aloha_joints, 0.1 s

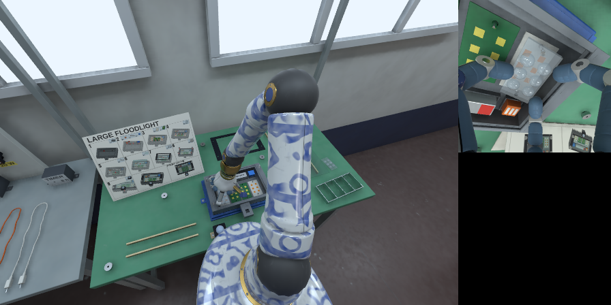R joints 22 37 23 131 -6 16 -87, 397 49 852, -1 21 -98, -1 98 21, 47, tips 0 -34 135, 25 16 134, -26 16 134. Torso joints 585. Base. Camera 14 129 1605, 61 -19 -77, -29 -96 0
[0.381, 0.650, 0.410, 2.280, -0.111, 0.272, -1.516, 0.33, 0.000, -0.034, 0.135, 0.025, 0.016, 0.134, -0.026, 0.016, 0.134, 0.585, 0.000, 0.000, 0.000]

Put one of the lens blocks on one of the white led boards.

[0.370, 0.663, 0.400, 2.280, -0.117, 0.257, -1.512, 0.23, 0.000, -0.029, 0.133, 0.024, 0.013, 0.133, -0.024, 0.014, 0.133, 0.585, 0.000, 0.000, 0.000]
